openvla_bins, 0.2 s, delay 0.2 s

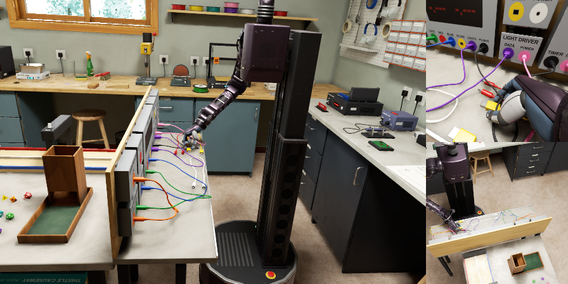R -114 26 1495, 0 98 -20, -99 -2 -10, 10, tips 13 23 104, 13 56 105, 5 36 62, -8 34 55, -18 33 50. Base. Camera 611, 6 -93 -38

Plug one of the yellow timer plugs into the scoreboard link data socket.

128 129 128 128 128 128 40 128 128 128 128 128 128 128 128 128 128 128 128 128 128 128 128 128 128
